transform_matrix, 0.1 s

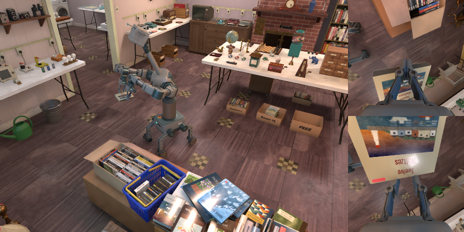R 539 -52 528, 28 -2 -96, 96 -3 28, 32. L 544 107 525, 34 0 -94, 94 -2 34, 0. Base. Camera 1268 1963 1637, -47 -69 -56, -83 56 0
right matrix: 0.038 0.959 0.280 0.539 0.999 -0.035 -0.016 -0.052 -0.006 0.281 -0.960 0.528; gripper: 0.032
left matrix: 0.018 0.938 0.345 0.544 1.000 -0.021 0.005 0.107 0.012 0.345 -0.939 0.525; gripper: 0.000
base: 0.000 0.000 0.000

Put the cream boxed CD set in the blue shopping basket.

right matrix: 0.026 0.959 0.282 0.538 1.000 -0.027 -0.002 -0.044 0.006 0.282 -0.959 0.529
left matrix: 0.024 0.938 0.346 0.543 1.000 -0.022 -0.010 0.104 -0.002 0.346 -0.938 0.526
